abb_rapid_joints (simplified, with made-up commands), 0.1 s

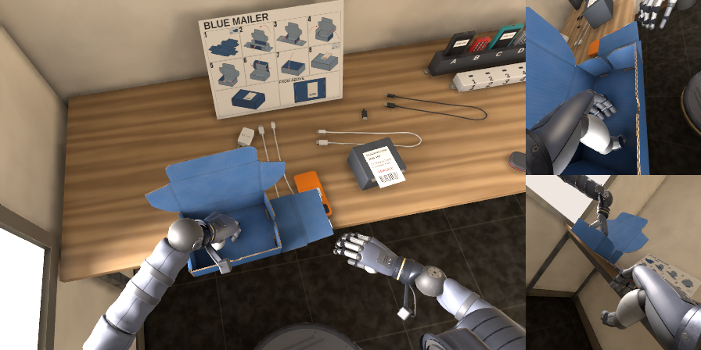R joints -39 41 -3 116 136 -20 -112, 344 -207 765, 49 41 -76, 58 50 64, 50, tips 15 15 124, 21 79 125, 5 81 125, -12 81 122, -28 85 109. L joints 49 37 -62 103 64 -71 -9, 483 95 823, -8 16 -98, -42 89 18, 47, tips 15 -16 125, 21 -78 125, 4 -78 125, -12 -78 121, -28 -80 109. Torso joints 674. Base. Camera 189 93 1777, 42 -16 -89, -37 -93 -1
T_ROB_R: MoveAbsJ [-39.1,40.8,-3.3,115.9,136.0,-20.4,-111.9], v10, fine, tool0;
T_ROB_R: g_MoveTo 49.9;
T_ROB_R: Set_thumb [15.0,14.8,124.4];
T_ROB_R: Set_index [20.6,78.8,125.4];
T_ROB_R: Set_middle [4.5,80.7,125.0];
T_ROB_R: Set_ring [-12.5,80.9,121.7];
T_ROB_R: Set_little [-27.8,85.0,108.9];
T_ROB_L: MoveAbsJ [49.2,37.2,-62.0,103.3,63.6,-70.7,-9.0], v10, fine, tool0;
T_ROB_L: g_MoveTo 47.0;
T_ROB_L: Set_thumb [14.8,-16.0,124.7];
T_ROB_L: Set_index [20.9,-78.1,125.1];
T_ROB_L: Set_middle [4.4,-77.9,124.9];
T_ROB_L: Set_ring [-12.5,-78.4,121.3];
T_ROB_L: Set_little [-28.0,-80.0,109.0];
Set_torso [674.0];
Set_base [0.0,0.0,0.0];

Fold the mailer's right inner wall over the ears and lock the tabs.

T_ROB_R: MoveAbsJ [-36.5,29.4,-5.6,111.2,134.7,-18.2,-118.5], v500, fine, tool0;
T_ROB_R: g_MoveTo 46.4;
T_ROB_R: Set_thumb [15.0,16.4,124.3];
T_ROB_R: Set_index [20.6,77.1,125.4];
T_ROB_R: Set_middle [4.5,79.7,125.0];
T_ROB_R: Set_ring [-12.5,77.9,121.7];
T_ROB_R: Set_little [-27.8,80.0,108.9];
T_ROB_L: MoveAbsJ [49.0,36.7,-63.1,101.9,62.7,-71.3,-9.1], v80, fine, tool0;
T_ROB_L: g_MoveTo 52.1;
T_ROB_L: Set_thumb [15.1,-15.8,124.2];
T_ROB_L: Set_index [20.8,-89.1,125.9];
T_ROB_L: Set_middle [4.4,-78.0,124.9];
T_ROB_L: Set_little [-28.2,-80.0,109.1];
Set_torso [673.0];
Set_base [0.0,-0.1,0.0];
